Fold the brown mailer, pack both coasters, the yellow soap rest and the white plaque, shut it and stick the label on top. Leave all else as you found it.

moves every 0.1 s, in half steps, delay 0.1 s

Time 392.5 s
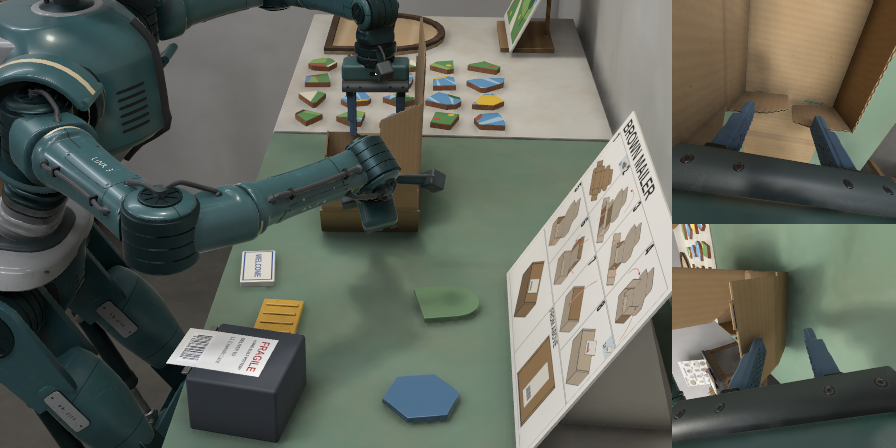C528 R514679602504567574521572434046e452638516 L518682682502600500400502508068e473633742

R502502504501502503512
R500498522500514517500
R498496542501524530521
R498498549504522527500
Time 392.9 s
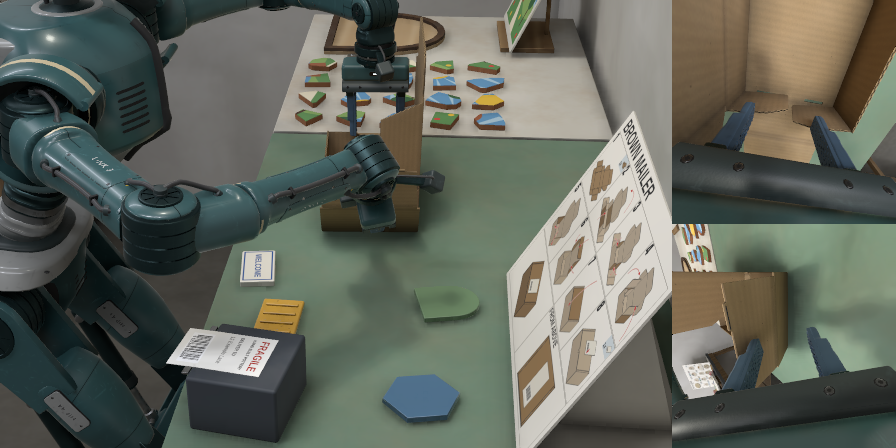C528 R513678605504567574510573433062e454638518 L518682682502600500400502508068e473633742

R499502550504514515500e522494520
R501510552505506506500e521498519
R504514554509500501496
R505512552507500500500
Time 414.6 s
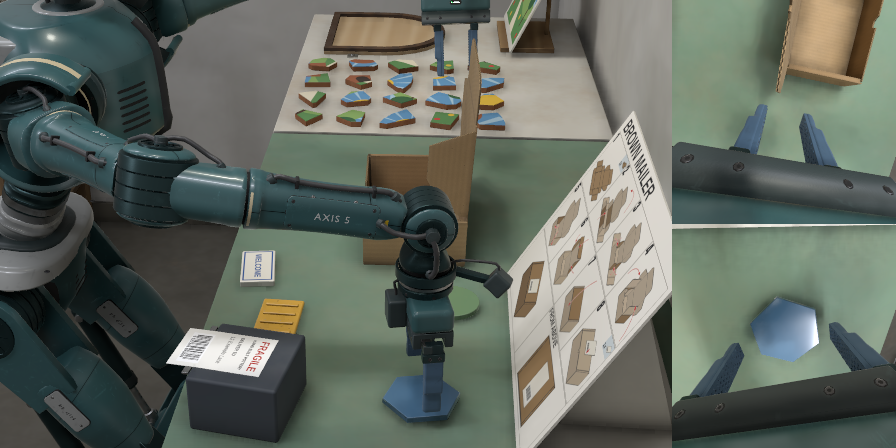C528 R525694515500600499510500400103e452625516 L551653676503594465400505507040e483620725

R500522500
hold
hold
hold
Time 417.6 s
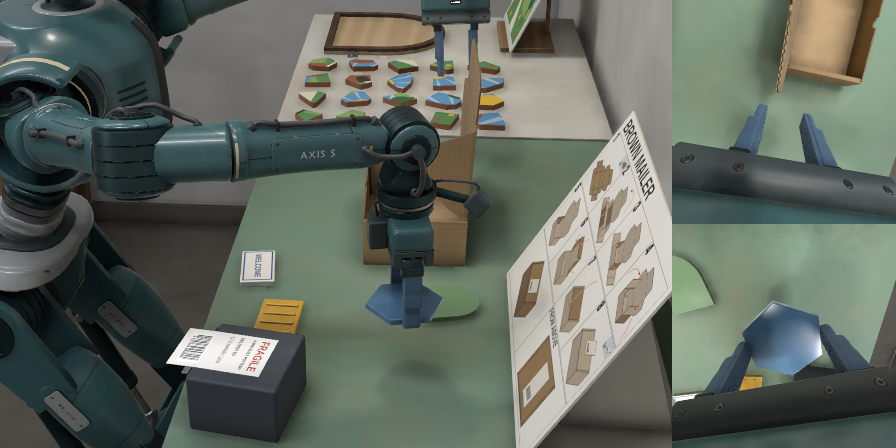C528 R519673532500600499510499400083e447615515 L551653676502594465400505507040e483620725

R459500624e511482515
R460500625e522480525 Le499494502
R463502628e532482531
R475502628e545478548
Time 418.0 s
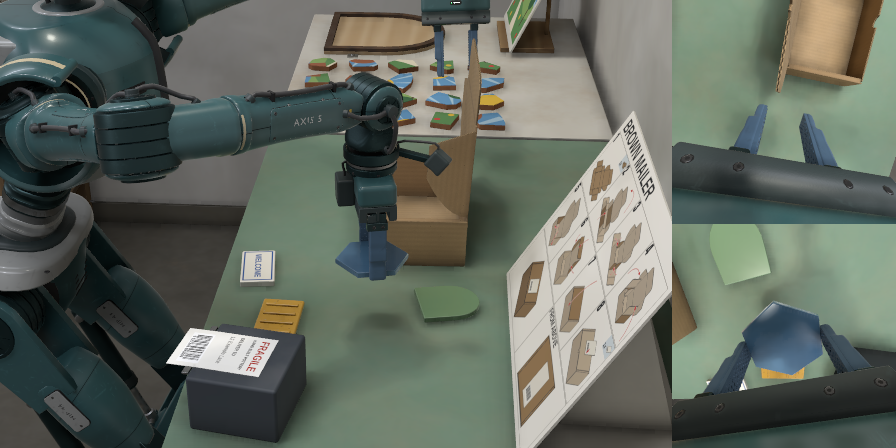C528 R511673559500600499510499401083e449610518 L551654676502594465400505507040e483619725

R485502632
R496500630
R503502630
R507502628e556488592
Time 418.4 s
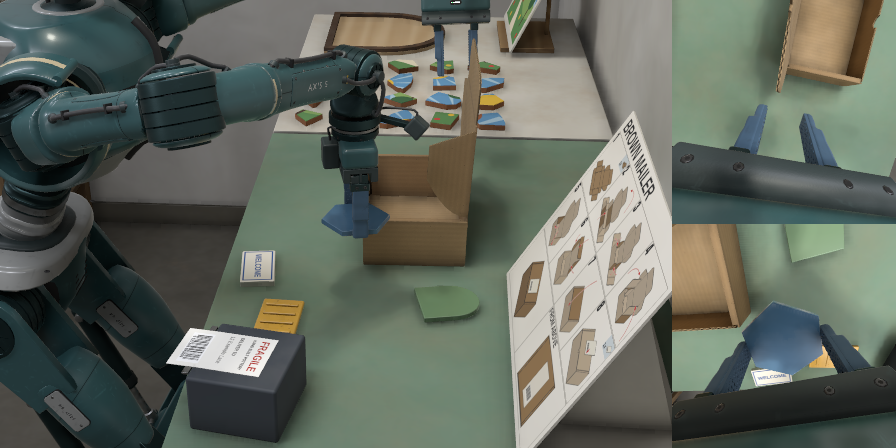C528 R508673590500600499510499401083e464606535 L551653676502594465400505507040e483619725

R512500627e550490600
R535498619e547502605
R562502601502500501500e543518607
R588510573e536532600
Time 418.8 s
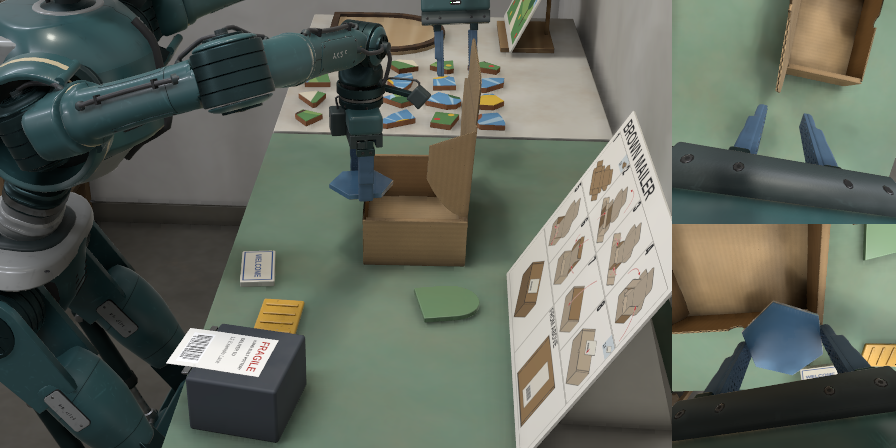C528 R514673617500600499510499401083e475607559 L551653676503594465400505507040e483619725

R604524547e529546592
R579560523e522556564
R542598507e516564530
R517598500e509552511
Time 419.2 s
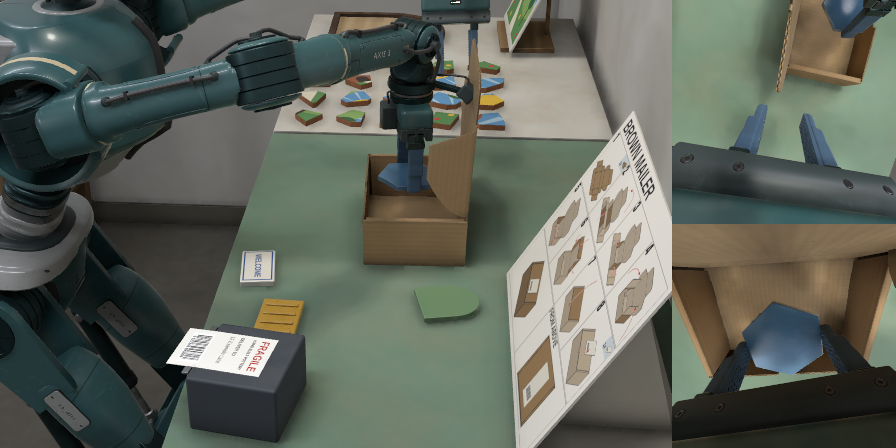C528 R530680626499600499510499401083e479615573 L551653676503594465400505507040e483619725

R507574497501500498500
R502548497
R499532497500500500513
R499516497
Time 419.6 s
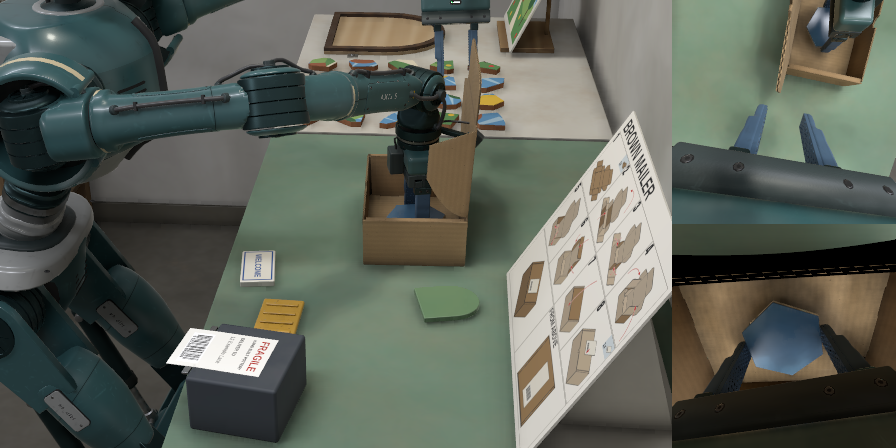C528 R532697626500600500511500401083e481624574 L551653676503594465400505507040e483619725

hold
hold
R501498498
R501482498
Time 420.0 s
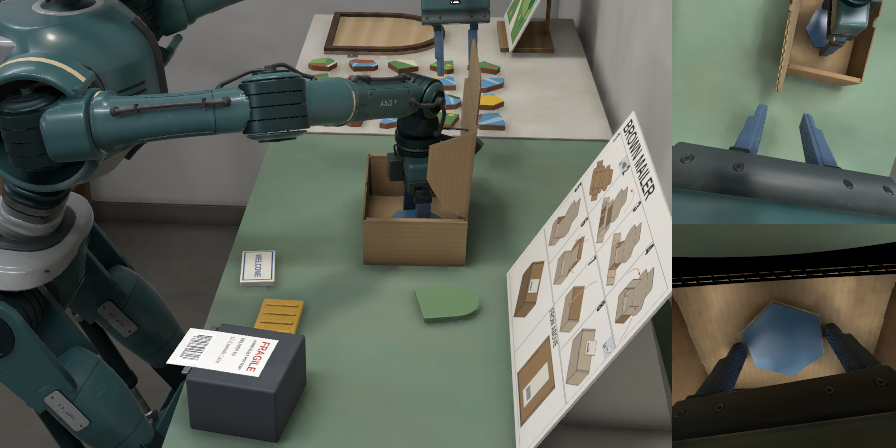C528 R532699626500600499511499401095e481625574 L551653676503594465400505507040e483619725

R500460500
R497426501
R494398498500500500505e488440492
R465404488
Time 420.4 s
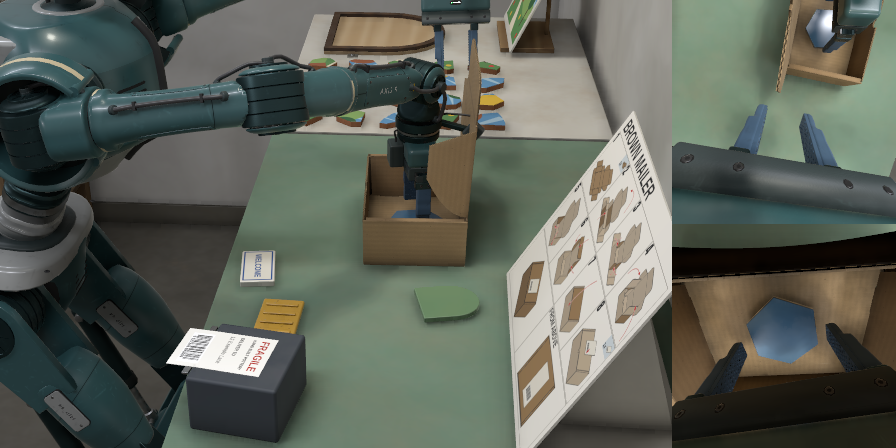C528 R532687626500600500510500401096e480617573 L551653676502594465400505507040e483619725

R431426477
R407458458500498500500
R404486439
R430500411500498500500e460478400
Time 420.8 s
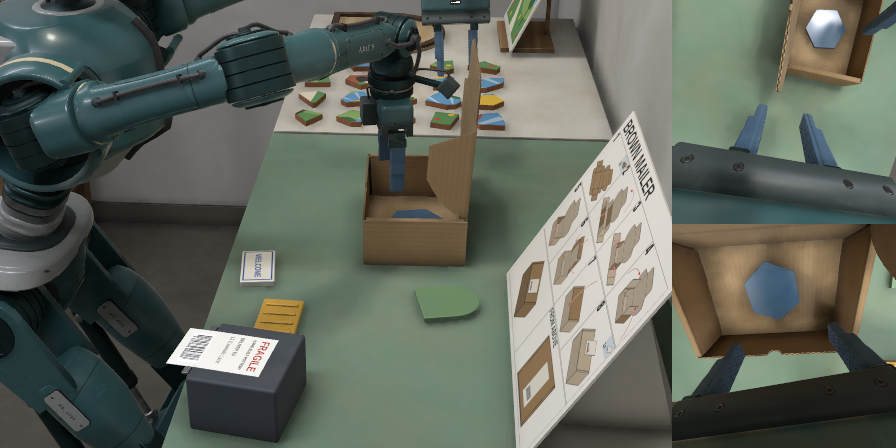C528 R519674621501600500511500401101e476608561 L551653676502594465400505507040e483619725

R463502387e454490398
R481500376499498502500e450502400
R494500375e448510409
R520500383499498502500e459516433
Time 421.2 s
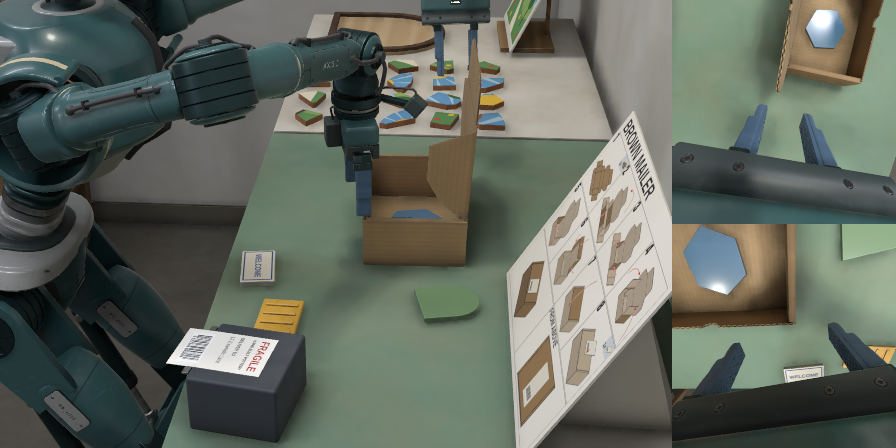C528 R508673595501600500513500401101e462606534 L551653676502594465400505507040e483619725

R550502396e477516463
R585504425499498502500
R609506458
R610526481500498500500
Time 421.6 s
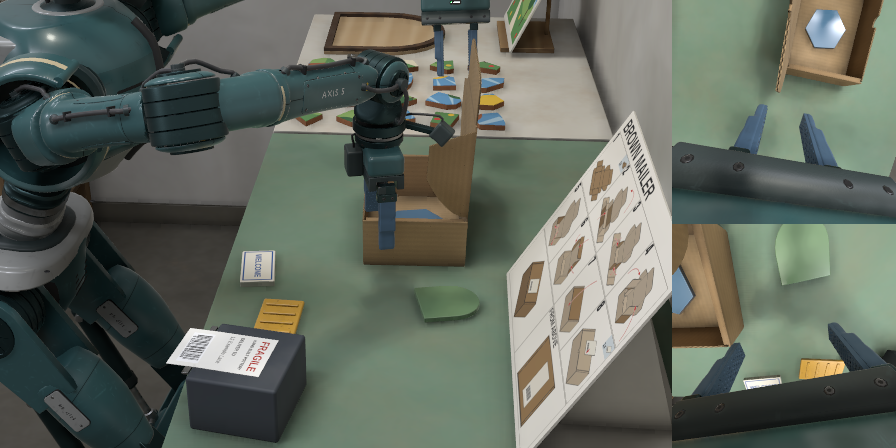C528 R518673576500600500514500401101e461609530 L551653676503594465400505507040e483619725

R593548491
R557556495498498499500
R522548500e513520516
R503528502
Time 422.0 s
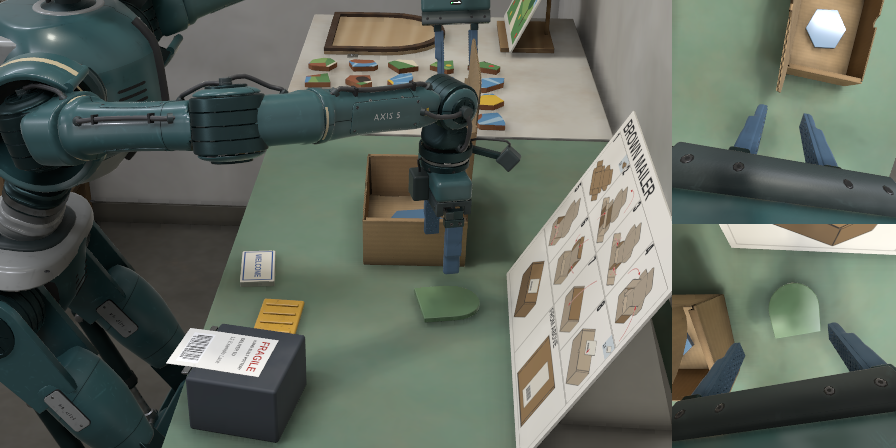C528 R537683573499600500515500401101e471618541 L551654676503594466400505507040e483619725

R501510503
hold
hold
R499514487501504498500
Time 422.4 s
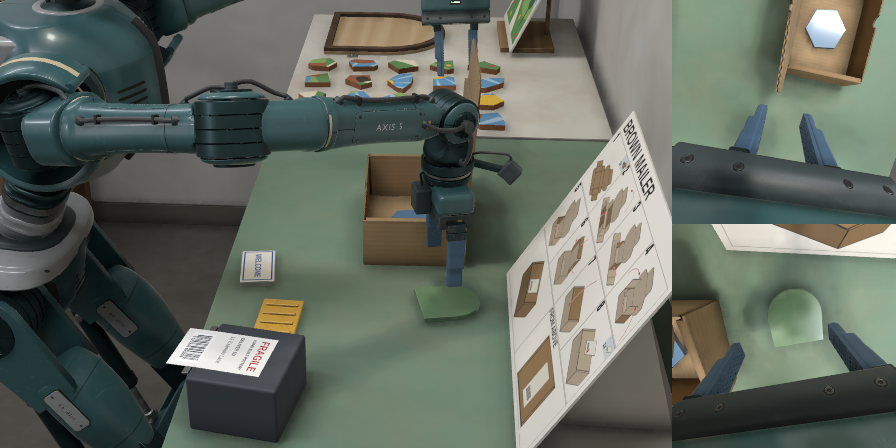C528 R537685573500600499515499401101e471618541 L551653676503594465400505507040e483619725

R495530475501508498500
R495544475500508500500
R497550486
R500546493500502500500
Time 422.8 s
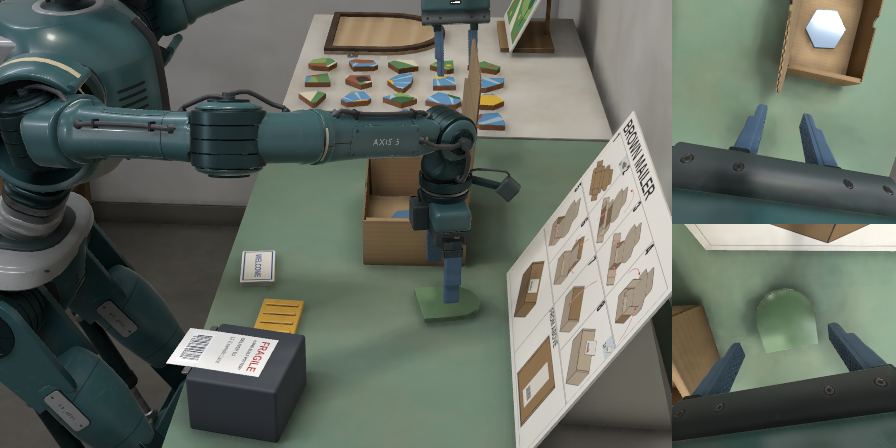C528 R536691569500600500511500401101e470621538 L551653676503594465400505507040e483619725

R499538497500502500467
R500522500
hold
hold
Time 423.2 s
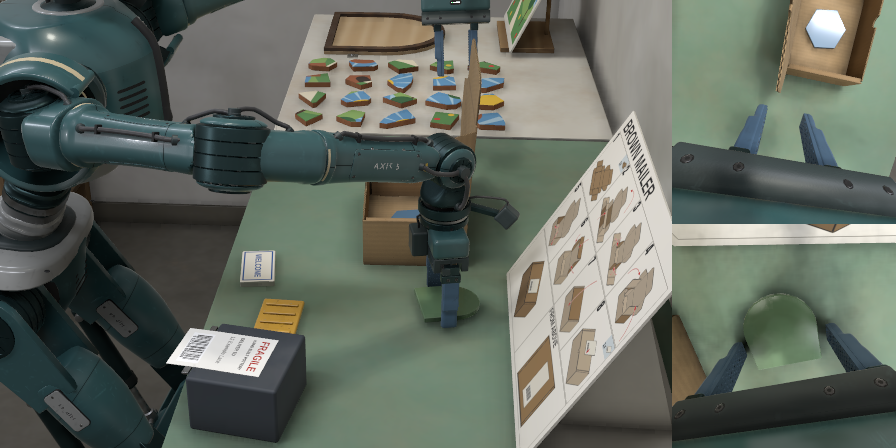C528 R536699568500600499510499400091e471625538 L551653676502594465400505507040e483619725

hold
hold
R500496500
R500484500
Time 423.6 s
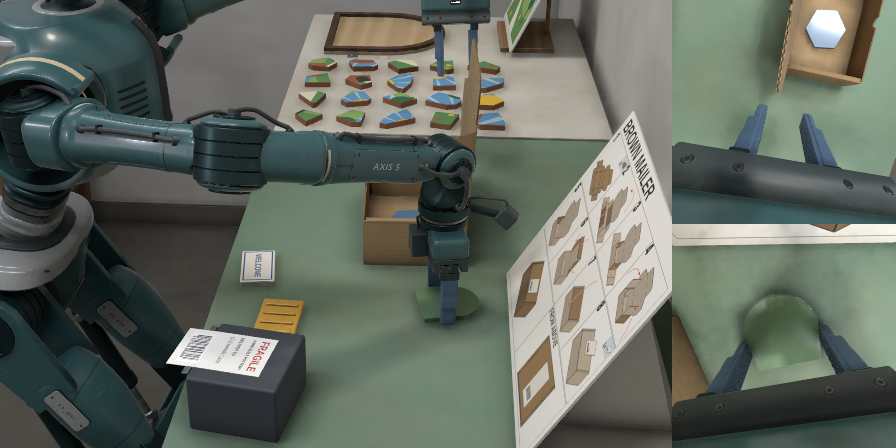C528 R536699568500600499510499401080e471625538 L551653676502594465400505507040e483619725

R500468500e497478501
R500446500e494466501
R500430500
R500438500
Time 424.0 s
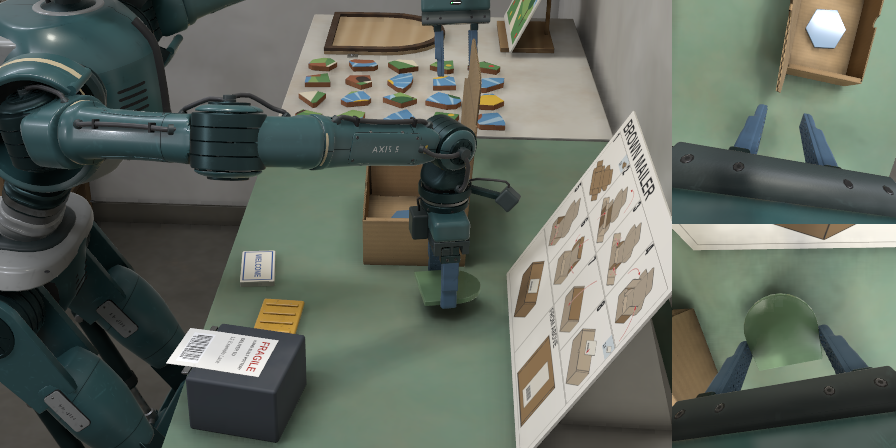C528 R536688568500600499510499401080e469619538 L551654676502594465400505507040e483619725

R500458500
R500480500
R500494500
hold
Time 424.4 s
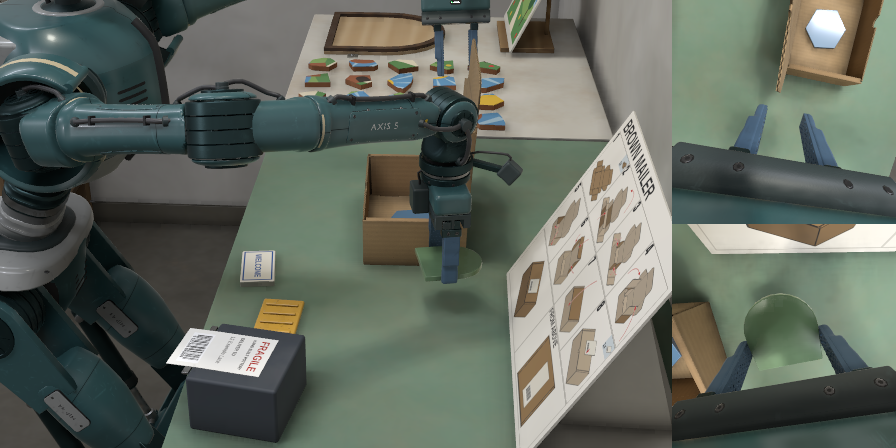C528 R536683568500600500510500400080e469617538 L551653676502594465400505507040e483619725

hold
R500478500
R490458500
R449452507
R403464514e447462442
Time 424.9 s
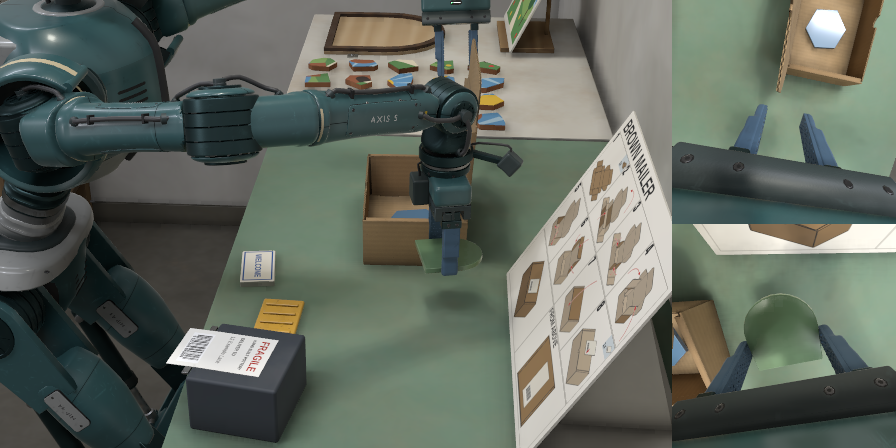C528 R536678568500600500510500400080e468615537 L551653676502594465400505507040e483619725

R383478526e444464444
R385494547e457474463
R417502582
R455502612
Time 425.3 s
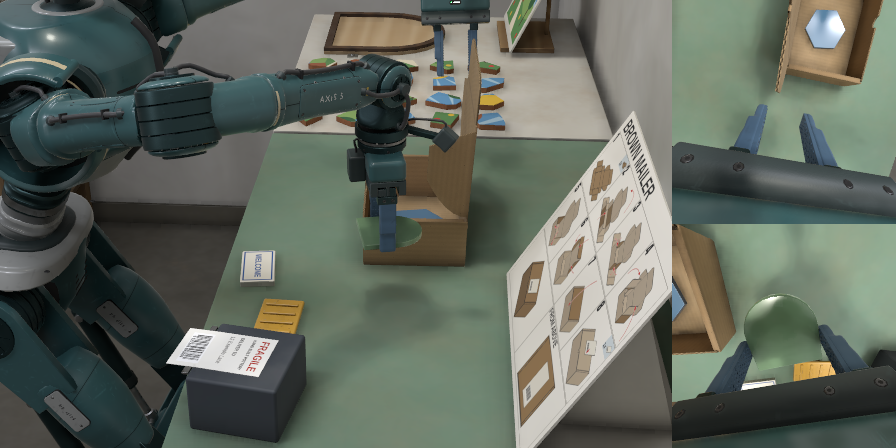C528 R513673575501600500510500400080e457608526 L551653676502594465400505507040e483619725

R486502631
R502502635e558488596
R516500632e554492605
R532500624e548502610
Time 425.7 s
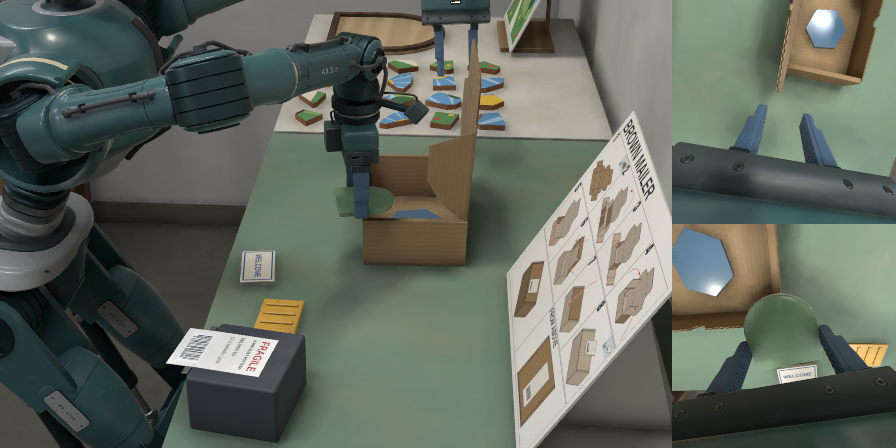C528 R509674605500600499510499400080e470605547 L551653676502594465400505507040e483619725

R566502598e543520607
R595512570e538536604
R587552540e530554576
R558590518e523564547
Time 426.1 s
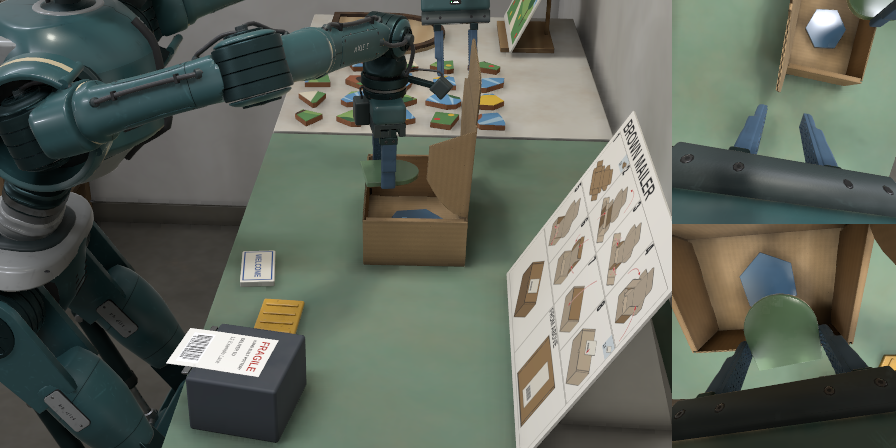C528 R522674623499600499510499400080e477609565 L551653676503594465400505507040e483619725

R531592504e514554522
R510574500e509538508
R502550497500500500500e503522502
R501530498500500500513e502514501
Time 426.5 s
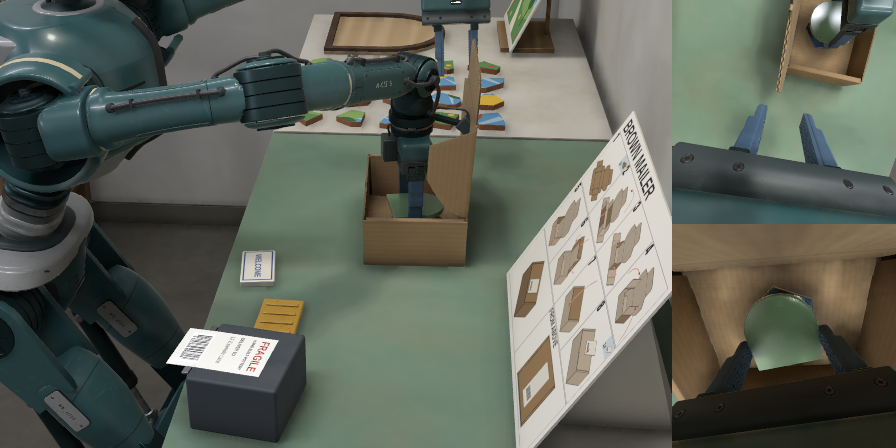C528 R529694626500600499510499400080e481622572 L551653676503594465400505507040e483619725

R501514498
hold
hold
R501496498
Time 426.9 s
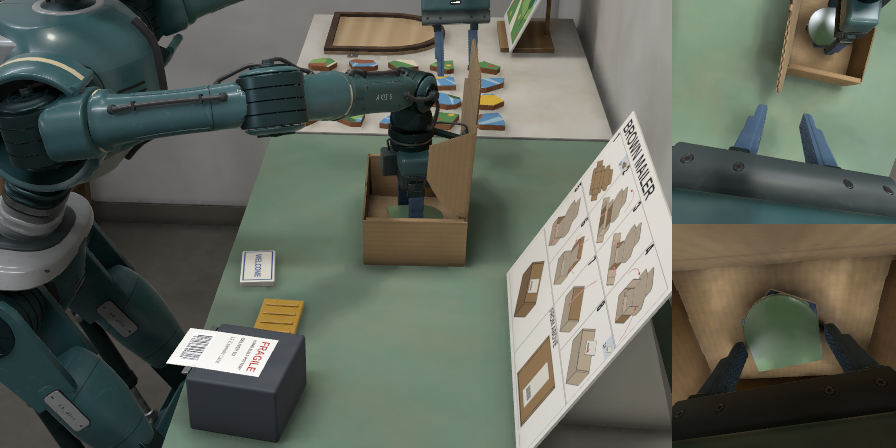C528 R530696625500600499510499400093e481623572 L551653676503594465400505507040e483619725

R501478498
R498454499
R494420498500496500500
R483396493500492500486e486444481
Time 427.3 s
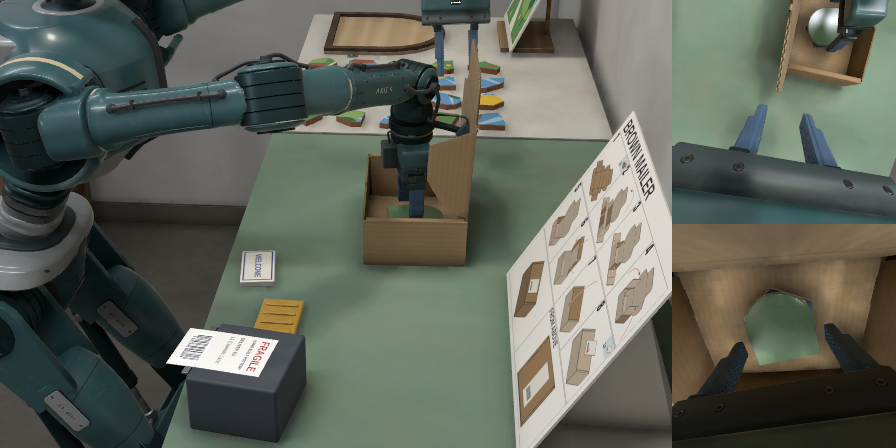C528 R529689625500600499510499401093e480618571 L551653676502594465400505507040e483619725

R446414475500476500500e477438448
R410450455500458500500e471450415
R398480433499448502500e463468395
R403494415499442502500e456484387
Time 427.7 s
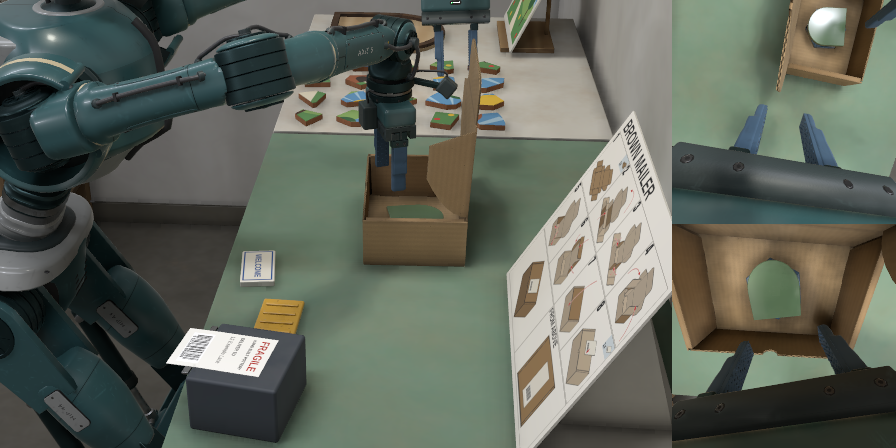C528 R516674619501600500532500405079e473607554 L551653676502594465400505507040e483619725

R418500400499442502500e448498385
R429500388499444502500e438508385
R435502383499444502500e427514387
R438502382499444502500e417520395
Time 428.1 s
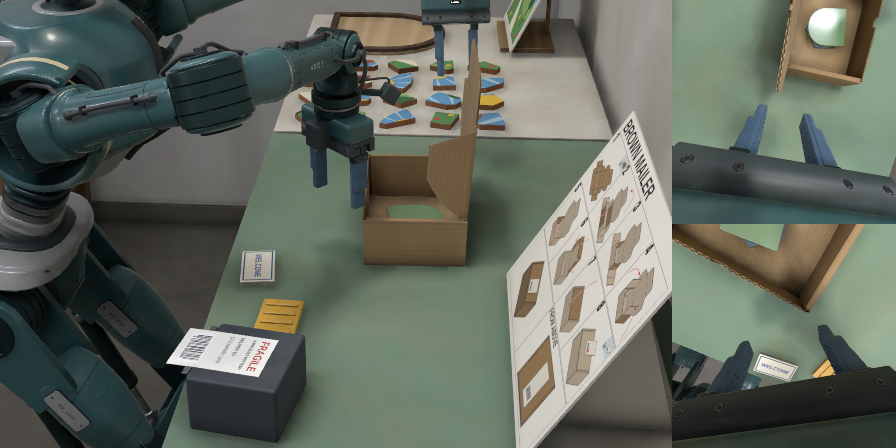C528 R500673600501600500565499424079e464607535 L551653676502594465400505507040e483619725

R440502382497446501500e407524402
R441506384497446501500
R449526397499442502500
R460548420499444502500
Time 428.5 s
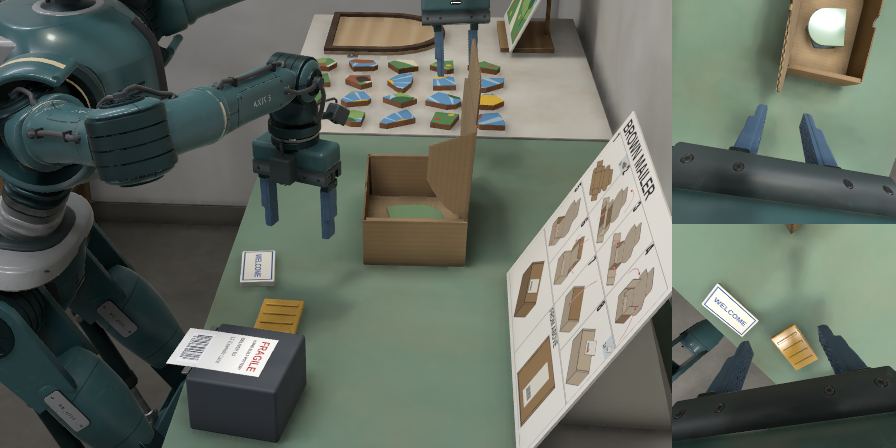C528 R486674575501600500590499456079e444612513 L551653676502594465400505507040e483619725

R479556456496458502500
R493550485497472501500
R498530499499486502500
R500510500
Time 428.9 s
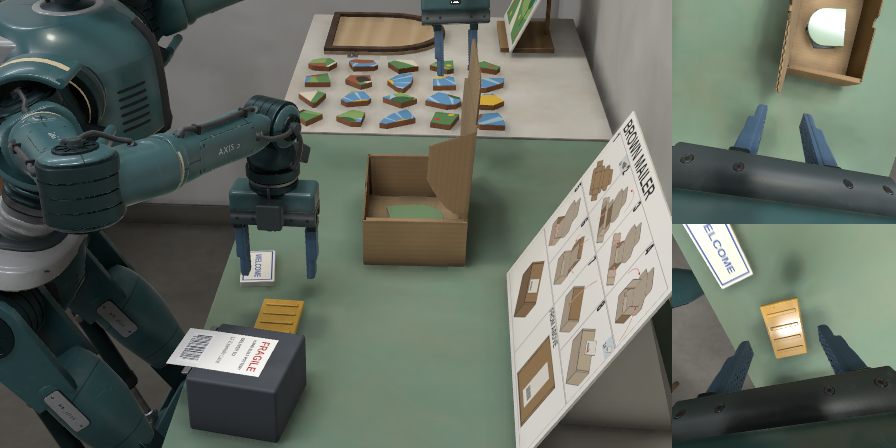C528 R481684564500600500599500488079e434621506 L551653676502594465400505507040e483619725

hold
R500500500
R499502497
R497514486500502500500
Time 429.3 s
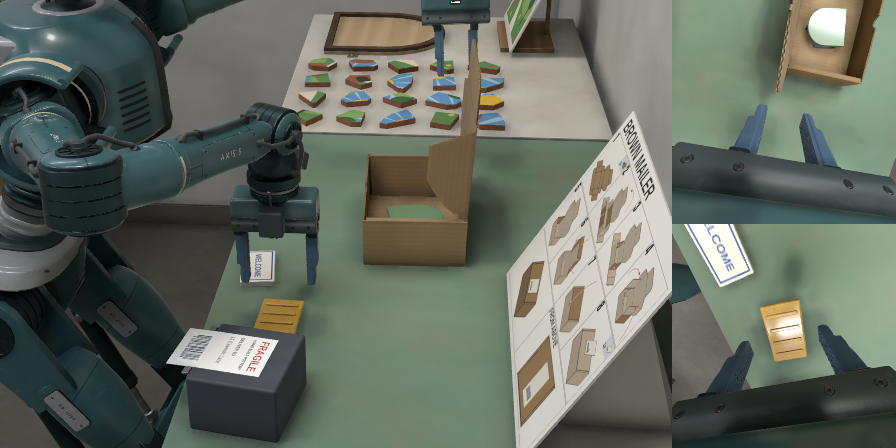C528 R481686564500600499599500489079e434621506 L551653676503594465400505507040e483619725

R497530476500506500500
R497542476
R497548483500504500500e490514493
R498546492e500506500
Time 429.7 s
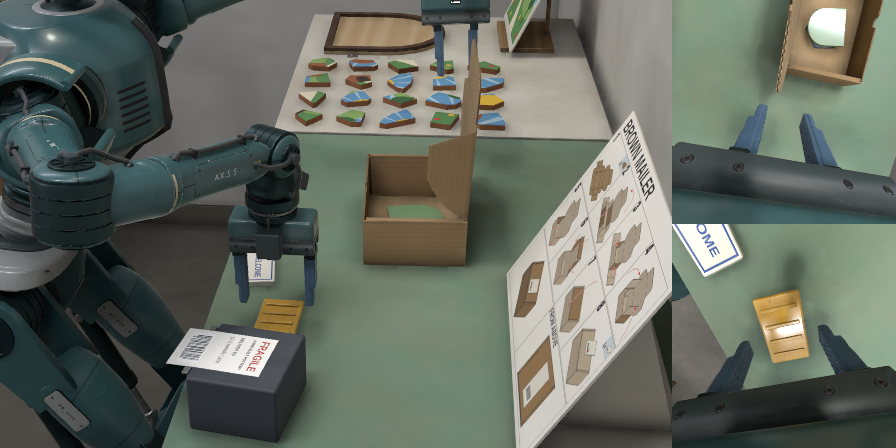C528 R480694559500600500599500486079e431625505 L551653676503594465400505507040e483619725

R501538498501500498468e503510499
R502520501e505508503
R500506500500500500500
R500500500
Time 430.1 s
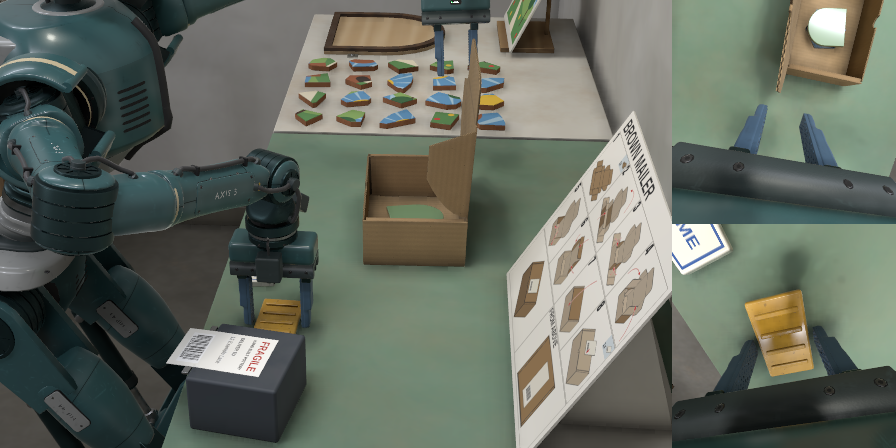C528 R480699559500600500599500486063e432626505 L551654676502594466400505507040e483619725

hold
hold
R500498500
R500486500
R500468500
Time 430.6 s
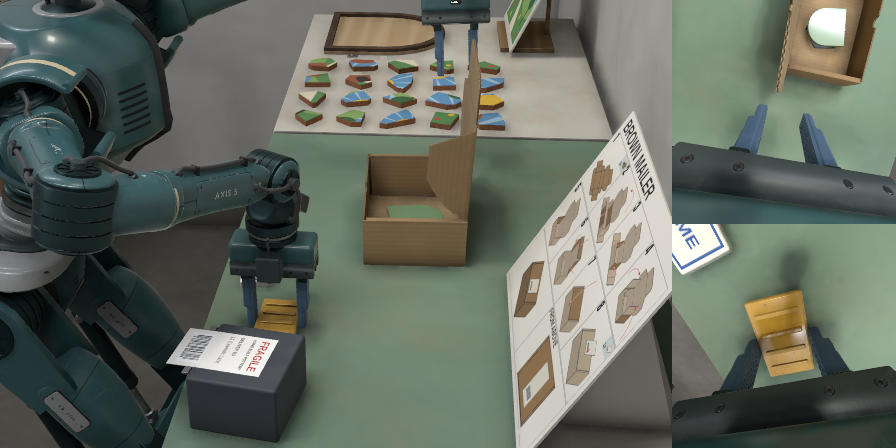C528 R480699559500600500599500486057e432625505 L551653676503594465400505507040e483619725

R500446500
R499430502
R497438501
R498460499
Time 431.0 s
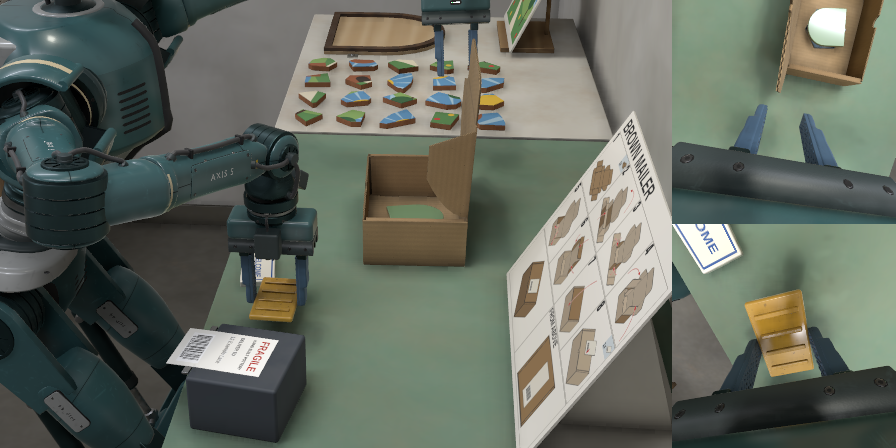C528 R480688559500600500599500486057e430623504 L551653676502594465400505507040e483619725

R500480500
hold
hold
hold
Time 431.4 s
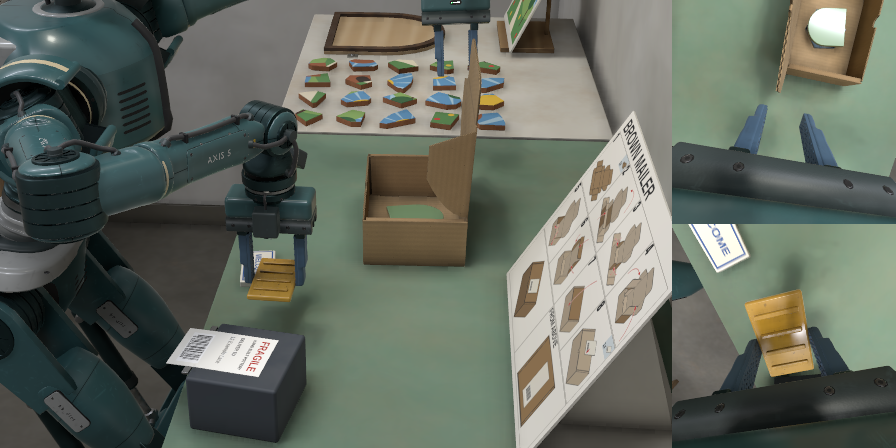C528 R480683559500600500599500486057e429622504 L551653676502594465400505507040e483619725

R500480500
R503460507498504499500
R519456540498518499500e540462523
R537462576500536500500
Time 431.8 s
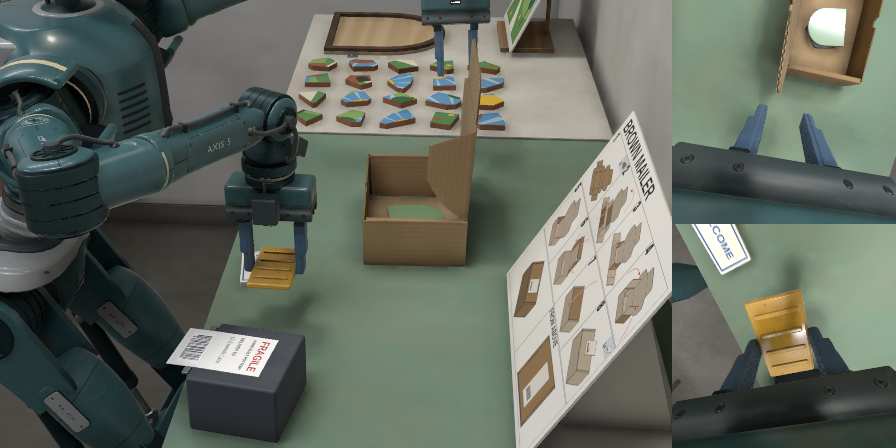C528 R481676563501600500598499480057e433618506 L551653676503594466400505507040e483619725

R550478600502548501500
R554494612502552501500
R556500616503554499500e598468591
R555500618503554499500e588472599
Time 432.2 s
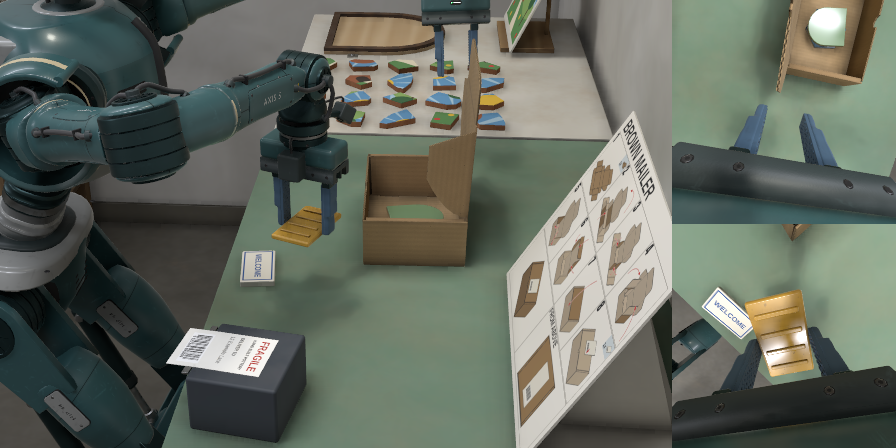C528 R493673586499600499584500445057e455609523 L551654676503594466400505507040e483619725

R556500616501554498500e579480605
R559500616501554498500e569488608
R569500608503556499500e560496611
R581500597503558499500e549504609
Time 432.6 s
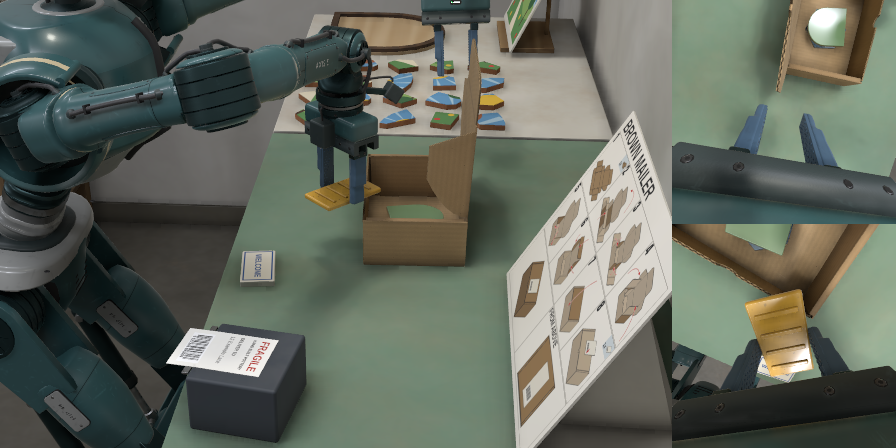C528 R505673608499600499559500419057e467607541 L551653676503594466400505507040e483619725

R596502580501558498500e542516609
R605510562501554498500e534526606
R588546541501542498500
R562578523501528498500
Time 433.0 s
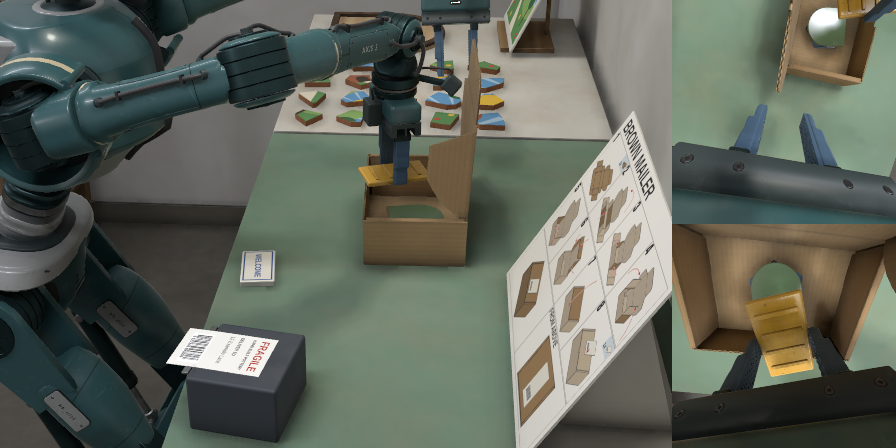C528 R525675624499600500521500402057e477610565 L551653676503594465400505507040e483619725

R533582508499514497500
R513566499
R503546495
R501530496500500500513
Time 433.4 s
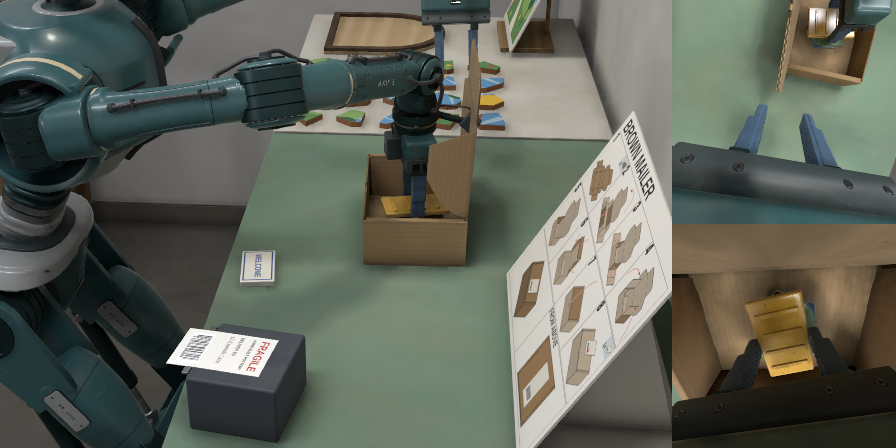C528 R531692626500600499512499401057e481622573 L551653676503594465400505507040e483619725

R501514498
hold
hold
R499498497
R499482497e497484498
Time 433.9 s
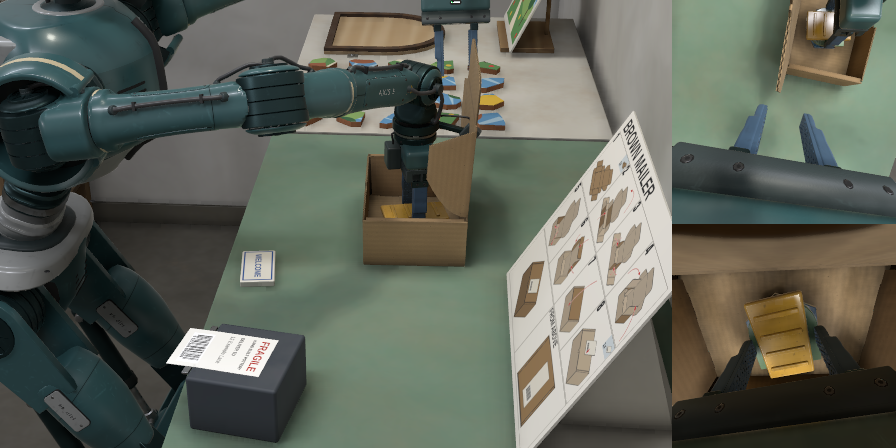C528 R531694626500600499512499401070e481623573 L551653676503594465400505507040e483619725

R498458499e495472497
R493424500e490454493
R479404495500500500540
R441424484500502500500
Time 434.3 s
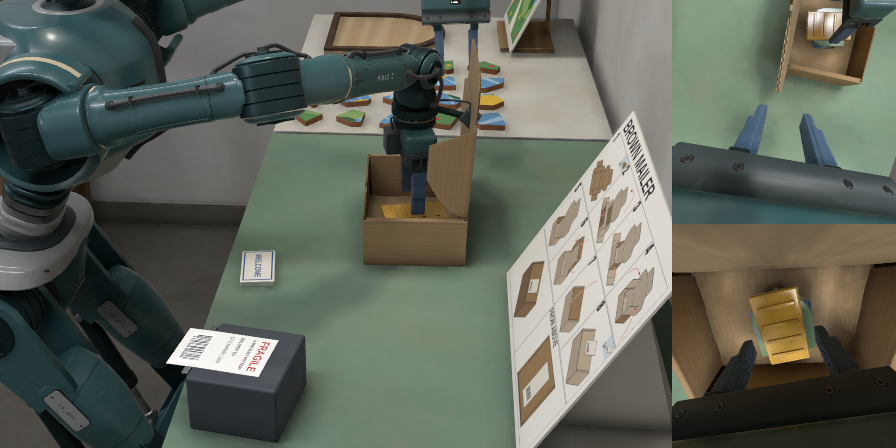C528 R530685626500600499512499401070e480617572 L551653676502594465400505507040e483619725

R403458472500504500500
R387484459500504500500e467456414
R387496449500504500500e461462415
R389502443499504502500e458472416
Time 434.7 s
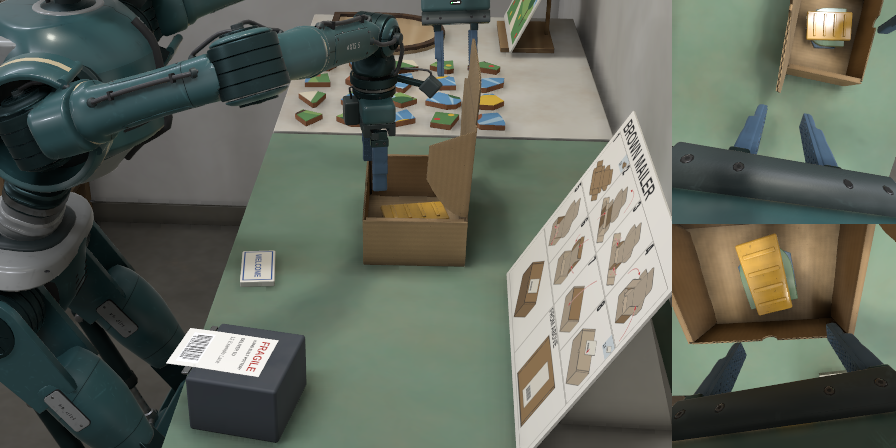C528 R513673620501600500510500401102e474605558 L551653676502594465400505507040e483619725

R390502437501504503500e454480418
R393504434501504503500e449486419
R394512435499506502500e447492422
R405530440499506502500e455504435
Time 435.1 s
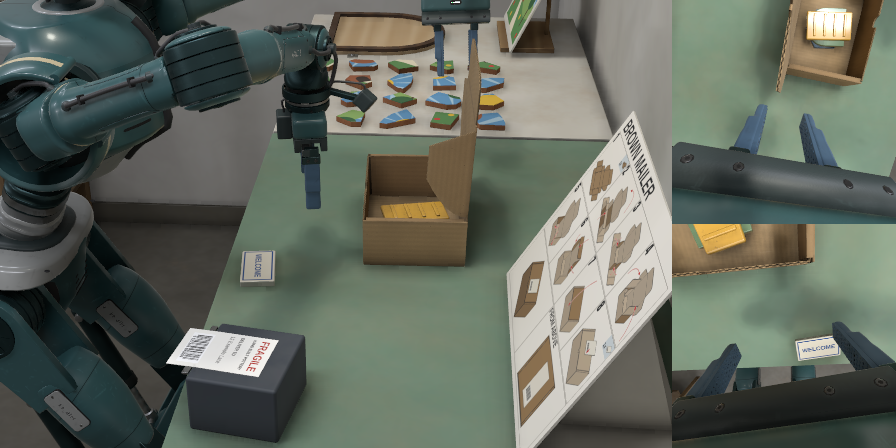C528 R486674606501600500507500400110e460600535 L551654676502594465400505507040e483619725

R422548451
R454552471501504503500
R484546491
R498528499
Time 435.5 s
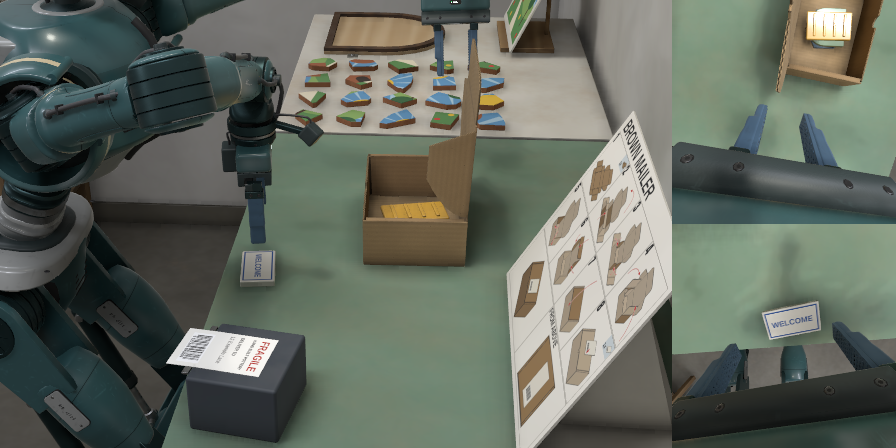C528 R472682598501600500504500400110e456603528 L551653676503594465400505507040e483619725

R500510500
hold
hold
R501514496
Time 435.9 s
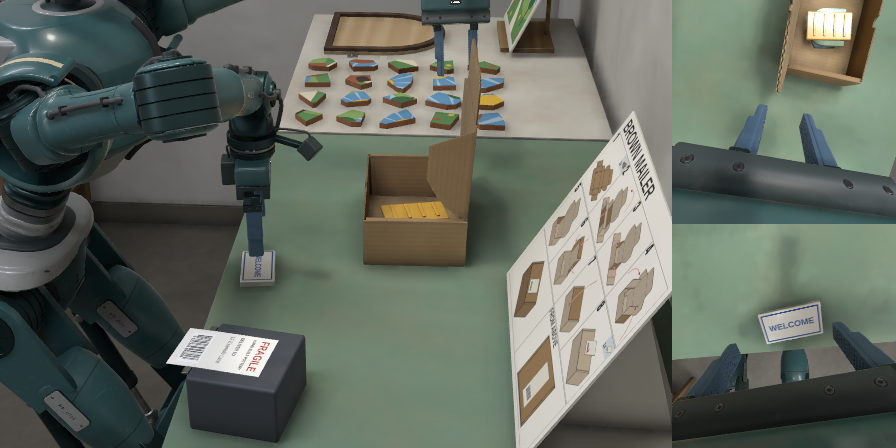C528 R472686597500600500503500400110e458605529 L551653676503594465400505507040e483619725

R500530490
R498546489
R498554489
R497546493e511518502
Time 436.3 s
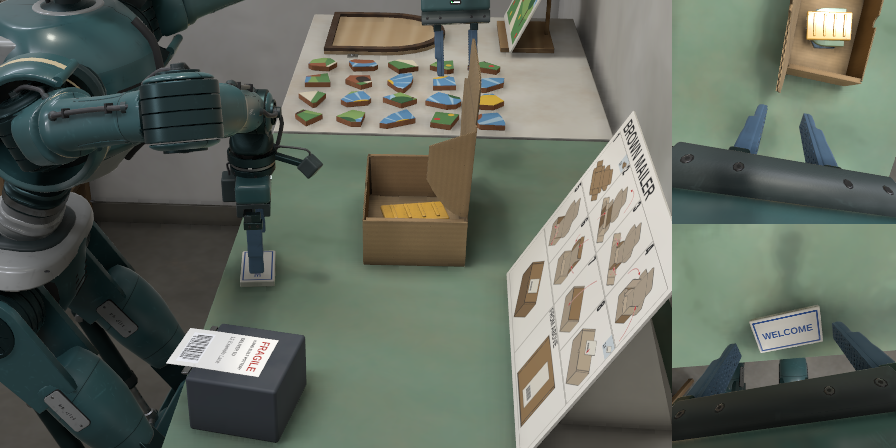C528 R472693595500600500503500400110e459608528 L551653676503594465400505507040e483619725

R499534497500500500468
R500516500
R500504500
hold
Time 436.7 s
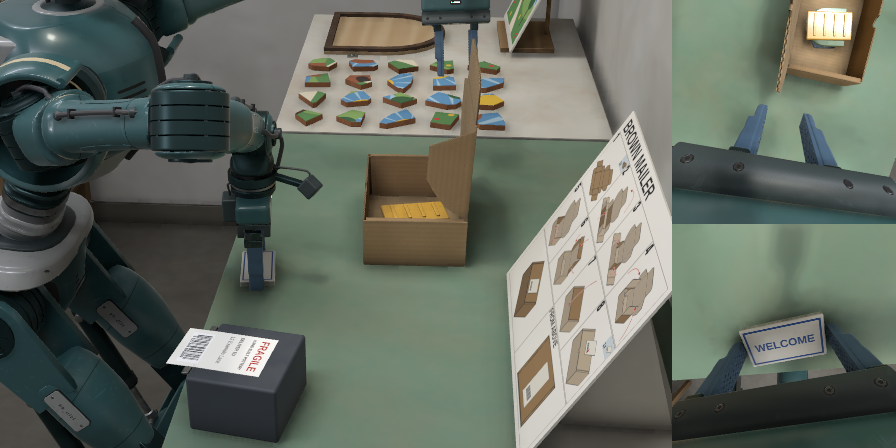C528 R471699595500600500503500400090e461611529 L551653676503594465400505507040e483619725

hold
hold
R500498500
R500486500
R500470500
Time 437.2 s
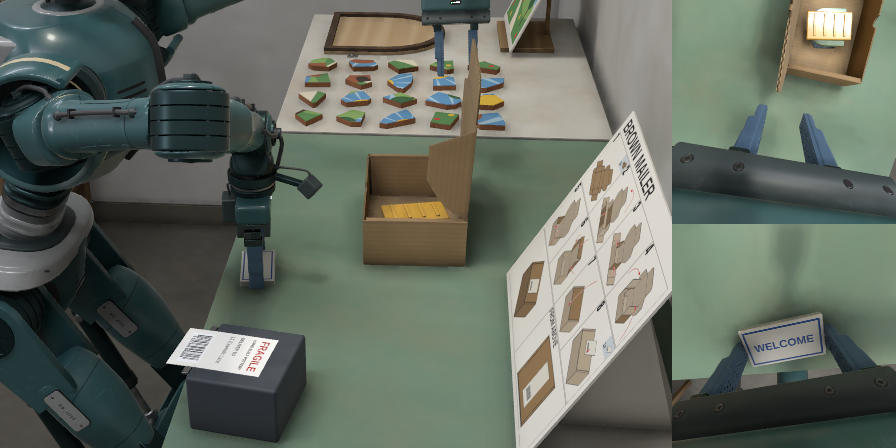C528 R471698595500600500503500400089e460611528 L551653676502594465400505507040e483619725

R500446500
R498430499
R498440499
R500460500
